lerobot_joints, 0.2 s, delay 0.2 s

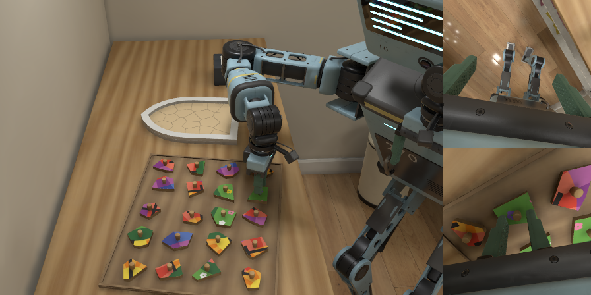R joints 128 62 -96 127 -88 88 -54, 417 -269 48, 0 0 -100, 88 47 0, 27. L joints 139 27 -60 114 -58 115 -81, 350 107 289, 0 0 -100, 0 -100 0, 110. Torso joints 334. Base. Camera 1142 413 915, -52 -61 -60, -75 66 -1
{"right_j1.pos": 128.5, "right_j2.pos": 62.3, "right_j3.pos": -95.6, "right_j4.pos": 126.8, "right_j5.pos": -87.6, "right_j6.pos": 88.3, "right_j7.pos": -53.6, "right_grip.pos": 25, "left_j1.pos": 139.1, "left_j2.pos": 26.7, "left_j3.pos": -60.3, "left_j4.pos": 114.2, "left_j5.pos": -57.9, "left_j6.pos": 115.4, "left_j7.pos": -80.9, "left_grip.pos": 100, "t1.pos": 334.1, "forward.pos": 0.0, "left.pos": 0.0, "turn_left.pos": 0.0}

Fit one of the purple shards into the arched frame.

{"right_j1.pos": 126.7, "right_j2.pos": 62.0, "right_j3.pos": -96.3, "right_j4.pos": 126.9, "right_j5.pos": -89.6, "right_j6.pos": 87.0, "right_j7.pos": -53.4, "right_grip.pos": 25, "left_j1.pos": 139.1, "left_j2.pos": 26.7, "left_j3.pos": -60.3, "left_j4.pos": 114.2, "left_j5.pos": -57.9, "left_j6.pos": 115.4, "left_j7.pos": -80.9, "left_grip.pos": 100, "t1.pos": 334.1, "forward.pos": 0.1, "left.pos": 0.0, "turn_left.pos": 0.0}
